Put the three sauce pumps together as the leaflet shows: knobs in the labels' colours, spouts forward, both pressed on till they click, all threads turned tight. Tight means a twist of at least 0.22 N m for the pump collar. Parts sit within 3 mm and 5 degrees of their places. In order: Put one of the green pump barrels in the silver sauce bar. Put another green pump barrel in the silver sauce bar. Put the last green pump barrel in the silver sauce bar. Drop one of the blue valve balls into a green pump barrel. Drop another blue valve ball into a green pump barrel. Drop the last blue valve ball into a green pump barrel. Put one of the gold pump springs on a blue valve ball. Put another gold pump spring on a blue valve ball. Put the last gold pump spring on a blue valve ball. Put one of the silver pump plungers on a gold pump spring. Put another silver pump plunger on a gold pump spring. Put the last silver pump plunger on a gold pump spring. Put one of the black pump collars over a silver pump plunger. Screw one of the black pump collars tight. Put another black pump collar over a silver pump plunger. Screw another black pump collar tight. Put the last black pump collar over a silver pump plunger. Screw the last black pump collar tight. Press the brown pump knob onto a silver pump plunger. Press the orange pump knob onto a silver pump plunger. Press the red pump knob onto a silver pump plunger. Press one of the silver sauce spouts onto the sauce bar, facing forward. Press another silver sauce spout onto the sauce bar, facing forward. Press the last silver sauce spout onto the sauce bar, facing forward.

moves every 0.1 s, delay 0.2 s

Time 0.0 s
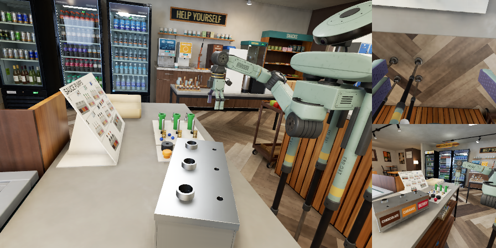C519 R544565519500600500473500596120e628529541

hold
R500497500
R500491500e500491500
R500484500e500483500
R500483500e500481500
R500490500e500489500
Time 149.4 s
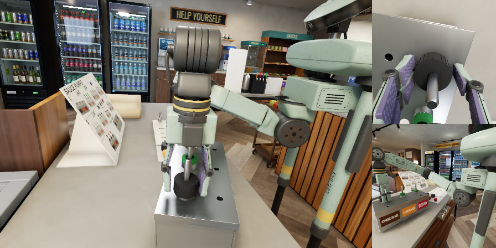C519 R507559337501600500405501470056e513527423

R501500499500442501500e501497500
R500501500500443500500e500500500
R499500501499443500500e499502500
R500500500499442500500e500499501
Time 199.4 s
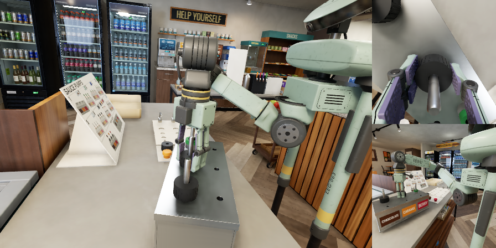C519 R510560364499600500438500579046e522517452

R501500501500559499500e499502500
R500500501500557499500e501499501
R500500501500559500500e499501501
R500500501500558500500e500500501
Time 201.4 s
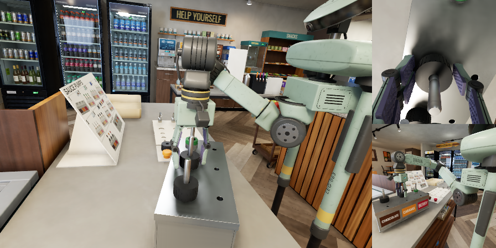C519 R510560364500600500594500535056e522516452

R500500500500446500500e489522496
R500500500500445500500
R500500500500446500500e497506498
R500500500500446500500e500499500
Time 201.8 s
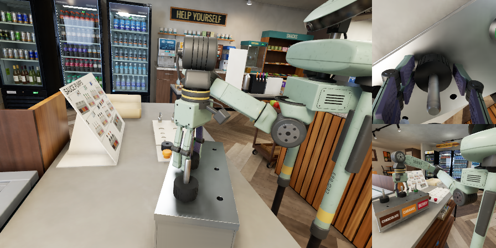C519 R510560364500600500541500591056e517526450

R500500501500445500500e502495501
R500501500500445500500e500500499
R499500500500446500500e501499500
R500500500500446500500e499502499
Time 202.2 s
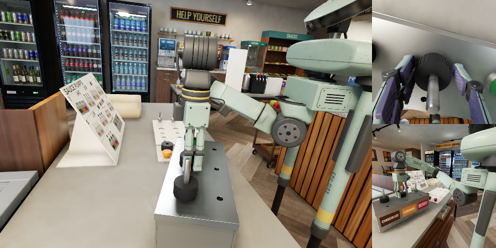C519 R510560365500600500464500593056e518525451

R500500500500446500500e500499500
R500500500500445500500e499501499
R500500500500446500500e501498500
R500500500500447500500e499502499
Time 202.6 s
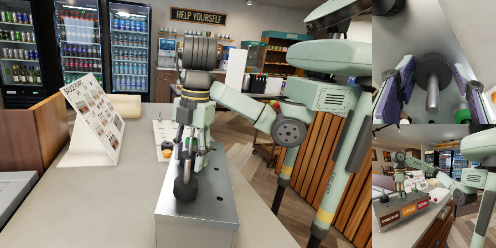C519 R510560364500600500408500540056e517526450

R500500500500445500500e500500500
R500500499500446500500e499502500
R500500500500446500500e501498500
R500500500500445500500e500501500
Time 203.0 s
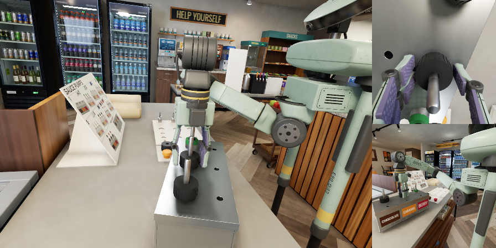C519 R510560364500600500407500463056e517526450

R500500500500446500500e501498501
R500500500500450500500
R500500500500468500500e497506499
R500501500500487500500
